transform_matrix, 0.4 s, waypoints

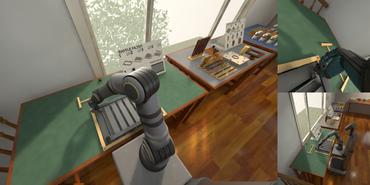R 484 181 47, -2 -1 -100, 86 52 -2, 21, tips 11 22 104, 21 53 105, 5 58 106. Base. Camera 6 121 652, 56 -33 -76, -51 -86 0
matrix: -0.518 0.855 -0.020 0.484 0.856 0.517 -0.013 0.181 -0.001 -0.023 -1.000 0.047; gripper: 0.021; thumb: 0.011 0.022 0.104; index: 0.021 0.053 0.105; middle: 0.005 0.058 0.106
base: 0.000 0.000 0.000

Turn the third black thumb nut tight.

matrix: -0.002 1.000 -0.008 0.485 1.000 0.002 -0.001 0.179 -0.001 -0.008 -1.000 0.050; gripper: 0.003; thumb: 0.014 0.028 0.104; index: 0.020 0.050 0.105; middle: 0.005 0.052 0.104
